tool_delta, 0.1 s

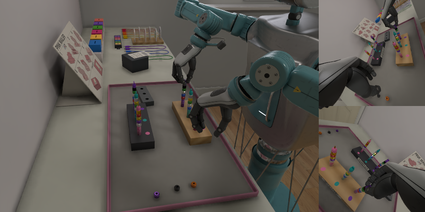R 109 391 800, 12 99 6, -95 13 -29, 2, tips 16 38 124, 24 54 126, 6 57 125. L 138 367 472, 0 100 0, 83 0 -55, 27, tips 15 -26 124, 23 -68 125, 6 -68 125. Base. Camera 547, 1 54 84, 100 -3 0

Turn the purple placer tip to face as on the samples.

R500500501500500500498t501500500i500499500m500499500 L500500500500500500501t500501500i500500500m500500500
